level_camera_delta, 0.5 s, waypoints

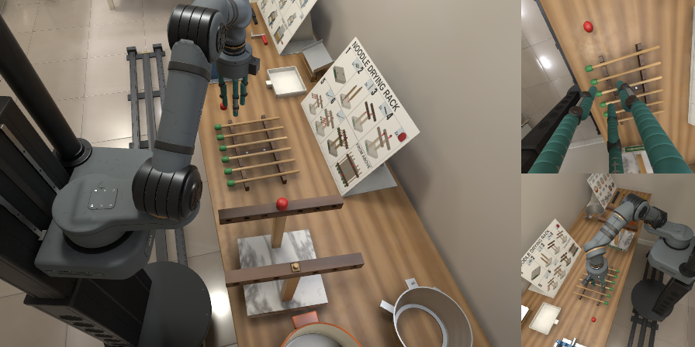R -56 743 780, -2 100 0, 78 2 63, 46. Base. Camera 900, 3 82 58, 100 -3 0

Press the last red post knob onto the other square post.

R446598654501500500500 B500500500
